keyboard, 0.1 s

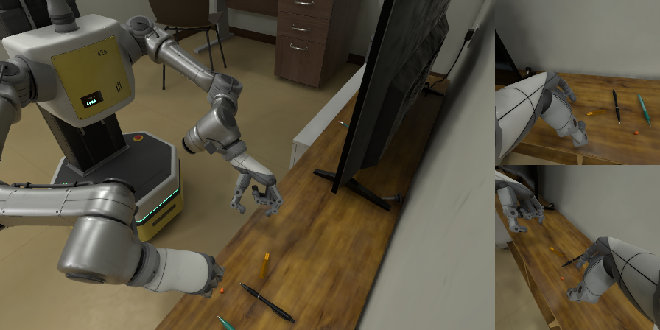R -97 553 279, 2 97 26, 100 0 -8, 31, tips 13 18 134, 17 83 136, 7 47 80, -11 44 71. L 17 565 446, -8 84 -53, -99 0 15, 30, tips 14 -19 122, 16 -82 123, 7 -47 80, -11 -43 71. Camera 674, 0 67 74, 100 0 0

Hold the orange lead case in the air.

esc
